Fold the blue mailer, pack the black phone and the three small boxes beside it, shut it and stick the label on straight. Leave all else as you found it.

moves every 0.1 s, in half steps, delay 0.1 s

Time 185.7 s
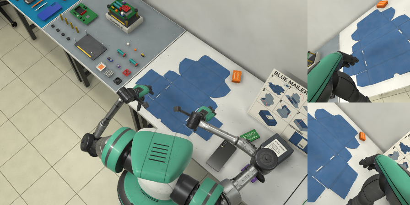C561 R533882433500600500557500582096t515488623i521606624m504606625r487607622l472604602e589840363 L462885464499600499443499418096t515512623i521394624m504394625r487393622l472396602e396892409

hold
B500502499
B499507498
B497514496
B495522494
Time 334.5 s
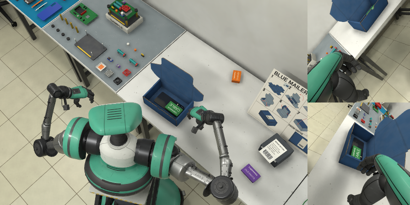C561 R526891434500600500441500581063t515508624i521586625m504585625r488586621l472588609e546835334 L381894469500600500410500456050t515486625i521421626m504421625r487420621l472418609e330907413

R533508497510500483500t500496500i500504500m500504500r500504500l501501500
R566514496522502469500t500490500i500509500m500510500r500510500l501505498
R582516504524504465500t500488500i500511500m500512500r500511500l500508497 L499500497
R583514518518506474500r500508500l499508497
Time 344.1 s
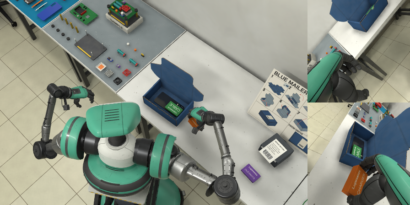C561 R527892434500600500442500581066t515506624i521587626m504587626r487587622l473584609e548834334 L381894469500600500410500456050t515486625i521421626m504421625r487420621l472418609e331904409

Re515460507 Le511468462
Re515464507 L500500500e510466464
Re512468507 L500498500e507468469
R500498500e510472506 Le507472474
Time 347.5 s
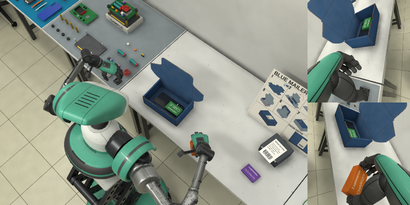C561 R524892401500600500491500600066t516506624i521587626m504587626r487586622l473584609e498821304 L416894505500600500400500508050t515486625i521421626m504421625r487420621l472418609e339892466

R480506593499510483500
R473508624499512478500
R474506627502512478500
R474504627502514478500
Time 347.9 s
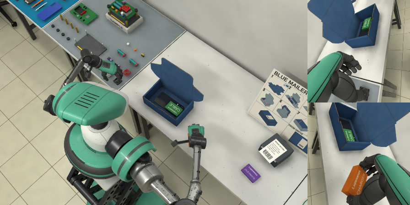C561 R521893416508600498495502600066t516506624i521587626m504587626r487586622l473584609e509828311 L416894505500600500400500507050t515486625i521421626m504421625r487420621l472418609e339892466

R474502627502514478500e583628629
R470502625502516478500e565618650
R462504622501520479500
R442504613499530486500
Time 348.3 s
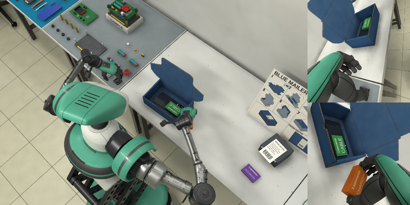C561 R516894440522598498505501600066t516506624i521587626m504587626r487586622l473584609e526852336 L416894505500600500400500507050t515486625i521421626m504421625r487420621l472418609e339892466

R423502603500540493500
R412500596502544497500
R412500594502546497500
R414502595499546497500e444524675
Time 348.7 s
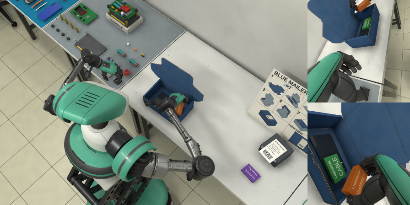C561 R503895461526596491530501596066t516506624i521587626m504587626r487586622l473584609e526868371 L416894505500600500400500507050t515486625i521421626m504421625r487420621l472418609e339892466

R416504594499546497500
R426510586501542498500t498532496m501488498e429498635
R439520573501534498500e440486602
R471540548501520498500e465492553
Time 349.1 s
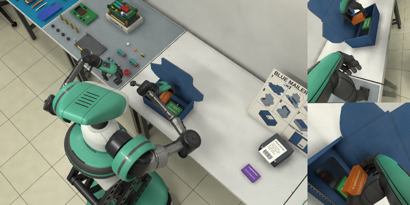C561 R486897479522596483558501582066t516506624i521587626m504587626r487586622l473584609e513871402 L416894505500600500400500507050t515486625i521421626m504421625r487420621l472418609e339892466

R494558525e484508511
R506574506e494522487
R504574500
R501560498t501533495
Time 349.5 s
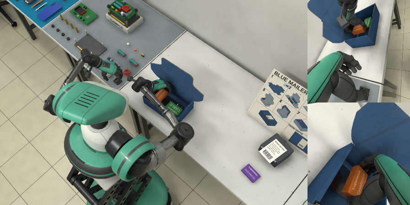C561 R482907486521596481565500576066t514505624i521586626m505587625r487586622l473584609e507872408 L416894505500600500400500508050t515486625i521421626m504421625r487420621l472418609e339892466

R500542500t501525498i499490500m500491499r500496500
R500520500t500508500i500497500m500497500r500499500
Rt500499500i500501500m500501500r500501500
Rt499499500i500501500m500501500r500502500l500502500
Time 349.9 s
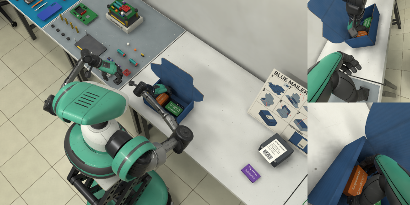C561 R483917486521596481565500576067t515505624i521587626m505587626r487587622l473584609e506875406 L416894505500600500400500507050t515486625i521421626m504421625r487420621l472418609e339892466

Rt499499500i500502500m500502500r500502500l500503500
Rt500498500i500502500m500502500r500503500
Rt500495500i500505500m500506500r500506500l501504500
R500500500i500506500m500507500r500507500l500508498
